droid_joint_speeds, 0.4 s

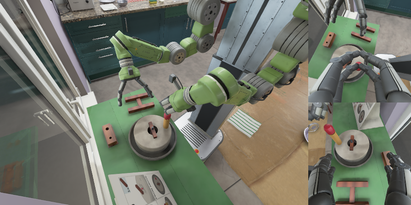R joints 16 -16 81 54 97 -140 77, 528 -155 189, 22 61 -76, 94 -34 0, 126, tips 19 -74 147, 18 74 146, -18 74 146, -18 -74 146. L joints -9 -19 94 49 96 -145 86, 469 -11 236, 1 -59 -81, -100 -2 0, 0, tips 18 6 147, 18 -6 147, -18 -8 146, -18 5 146. Torso joints 681. Base. Camera 749 223 672, -43 -48 -76, -76 65 1

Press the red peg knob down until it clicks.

[0.00, 0.00, 0.00, 0.00, 0.00, 0.00, 0.00, 0.00, 0.000, 0.000, 0.000, 0.000, 0.000, 0.000, 0.000, 0.000, 0.000, 0.000, 0.000, 0.000, 0.07, -0.03, 0.08, -0.06, 0.08, -0.07, 0.01, 0.72, 0.000, 0.075, 0.008, 0.000, -0.078, 0.011, 0.000, -0.068, 0.008, 0.000, 0.070, 0.008, 0.000, 0.000, 0.000, 0.000]
